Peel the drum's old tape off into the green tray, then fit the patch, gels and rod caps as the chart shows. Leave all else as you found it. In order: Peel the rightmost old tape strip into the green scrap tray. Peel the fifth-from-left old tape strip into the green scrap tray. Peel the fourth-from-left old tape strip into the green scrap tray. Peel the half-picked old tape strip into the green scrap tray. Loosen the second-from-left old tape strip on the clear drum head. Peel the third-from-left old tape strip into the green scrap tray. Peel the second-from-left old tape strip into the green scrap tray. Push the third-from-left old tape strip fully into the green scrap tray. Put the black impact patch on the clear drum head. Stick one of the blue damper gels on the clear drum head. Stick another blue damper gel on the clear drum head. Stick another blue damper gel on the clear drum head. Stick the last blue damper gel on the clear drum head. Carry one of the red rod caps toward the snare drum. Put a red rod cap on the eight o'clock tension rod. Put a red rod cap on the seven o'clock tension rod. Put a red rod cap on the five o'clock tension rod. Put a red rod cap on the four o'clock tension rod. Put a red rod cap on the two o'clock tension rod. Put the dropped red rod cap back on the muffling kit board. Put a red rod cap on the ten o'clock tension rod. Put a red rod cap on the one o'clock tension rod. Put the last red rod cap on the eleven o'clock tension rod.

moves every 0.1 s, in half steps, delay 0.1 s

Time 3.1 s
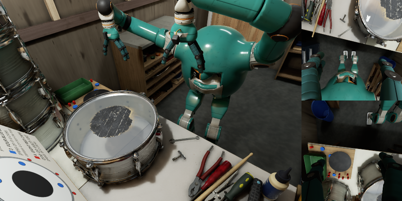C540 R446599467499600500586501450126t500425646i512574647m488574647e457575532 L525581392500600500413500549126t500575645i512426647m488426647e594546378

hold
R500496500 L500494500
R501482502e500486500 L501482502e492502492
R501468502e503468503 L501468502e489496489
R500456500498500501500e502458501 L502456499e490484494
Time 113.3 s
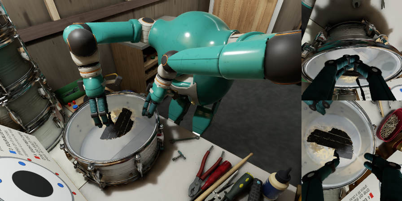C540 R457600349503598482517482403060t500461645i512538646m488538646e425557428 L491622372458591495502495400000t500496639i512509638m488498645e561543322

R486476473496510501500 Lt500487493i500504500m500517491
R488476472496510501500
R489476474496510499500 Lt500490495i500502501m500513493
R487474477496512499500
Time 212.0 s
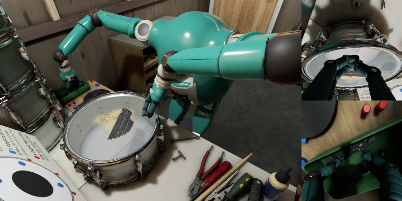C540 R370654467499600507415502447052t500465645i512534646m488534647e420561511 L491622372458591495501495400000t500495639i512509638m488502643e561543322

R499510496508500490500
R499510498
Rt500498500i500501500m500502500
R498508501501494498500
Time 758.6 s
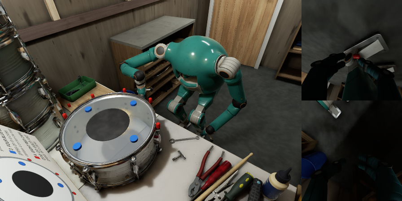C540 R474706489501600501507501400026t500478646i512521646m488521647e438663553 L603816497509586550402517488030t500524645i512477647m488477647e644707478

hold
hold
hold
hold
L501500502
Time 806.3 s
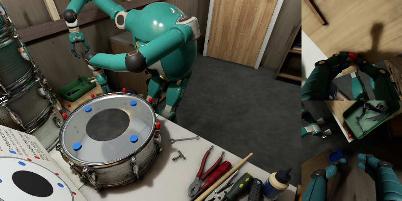C540 R380616514497600498409497460026t500478646i512521646m488521647e396537586 L428655455514599501471503596012t500516645i512484647m488488645e480585413

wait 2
Lt500498499i500504499
L502500499t500499500i500502500
Lt500501500i500499500
Lt500502500i500498500m500498500
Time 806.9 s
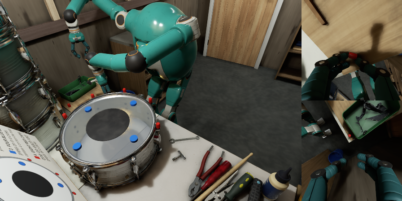C540 R380616514497600498409497460026t500478646i512521646m488521647e396537586 L428655455514599501471503596013t500516645i512484647m488488645e481585413

Lt500503500i500497500m500496500
Lt500504500i500496500m500495500
Lt500507500i500493500m500490501
Lt500507500m500491501
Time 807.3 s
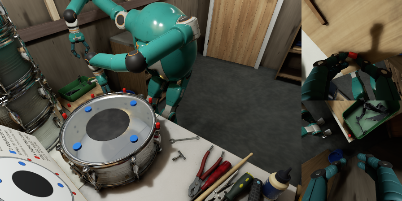C540 R380616514497600498409497460026t500478646i512521646m488521647e396537586 L428655455514599501471503596020t500520645i512480647m488485645e481585413

Lm500492501
hold
hold
hold
hold
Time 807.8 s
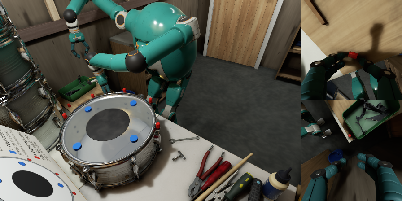C540 R380616514497600498409497460026t500478646i512521646m488521647e396537586 L428655455514599501471503596033t500526645i512475647m488476646e481585413

L500488500
L500472500
L500462500
L500460500
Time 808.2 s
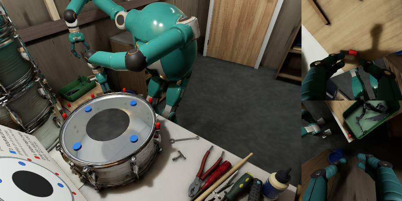C540 R380616514497600498409497460026t500478646i512521646m488521647e396537586 L428651455514599501471503596033t500526645i512475647m488475646e481583413

L499460498
L500464500
L498476501
hold
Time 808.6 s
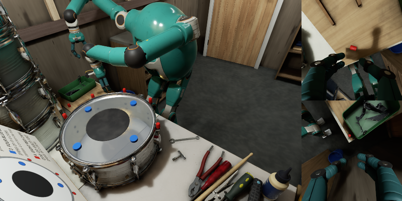C540 R380616514497600498409497460026t500478646i512521646m488521647e396537586 L428643455514599501471503596033t500526645i512475647m488475646e481579412

hold
L508484500
L516466498
L526442495
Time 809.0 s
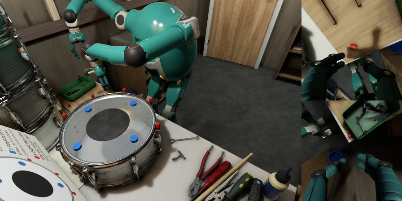C540 R380616514497600498409497460026t500478646i512521646m488521647e396537586 L429639454514599501471504596033t500526645i512475647m488475646e482576411

L532422495
L538410494
L542408493500500500500
L547408489
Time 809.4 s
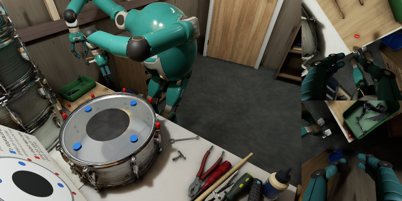C540 R380616514497600498409497460026t500478646i512521646m488521647e396537586 L436623453514599501471503596033t500526645i512475647m488475646e485569407

R501500498 L550412484500498500500t500504500i500495499m500495500e540426479
R511500487 L553430475500490500500t500513500i500487499m500487500e553430473
R524502475 L556448468500480500500t500521500i500479500m500479500e560454469
R538506458 L557468459501474502500t500525500i500474500m500475500
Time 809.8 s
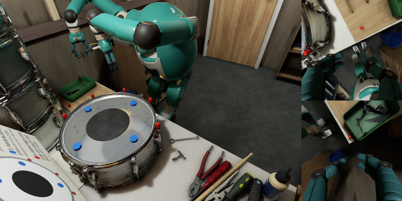C540 R381616512497600498409497460026t500478646i512521646m488521647e395539585 L448606449513599501465503594048t500534645i512468646m488468647e495555401

R546506450e425638462 L560478453499468502500t500526500i500473500m500473500
R547506446e433628438 L560486448499466502500t500528500i500475500m500477500
R550504441 L562488446499466502500t500519500i500482500m500482500
R552504440 L566492445499466502500i500488500m500487500
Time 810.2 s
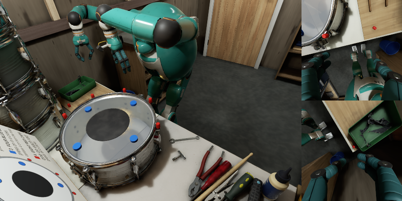C540 R391617501497600498409496459026t500478646i512521646m488521647e382563578 L461601438509600503444503583114t500567646i512436647m488437647e512551393

R550506441e470552407 L566492445499466502500t500506499i500493499m500492499
R551506443e479526410 L564490445499466502500t500503500
R551506443e485512415 L564492445499466502500
R550508441e491502415 L566490445497468503500i500499500m500499500
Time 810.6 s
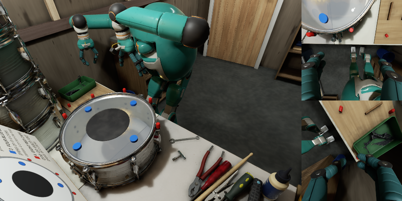C540 R402618487496600498409496459026t500478646i512521646m488521647e374576557 L475599426506600505424502565126t500575645i512426646m488427646e533550387

R548516441499500498500e497496420 L566490445496468501500
R541522447e501506429 L564490447498466501500
R536528451 L564492447498466501500
R531534454 L564490447496466501500
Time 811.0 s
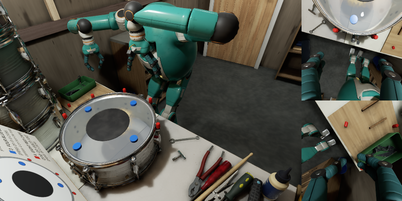C540 R412622475497600499409496459026t500478646i512521646m488521647e373577539 L489597414503600504410501544126t500575646i512426646m488426646e554549388

R528540457500500500500 L566492447496466501500
R524544460 L566490447496466501500
R522544461 L564490447496466501500
R522546461 L561492450496468501500
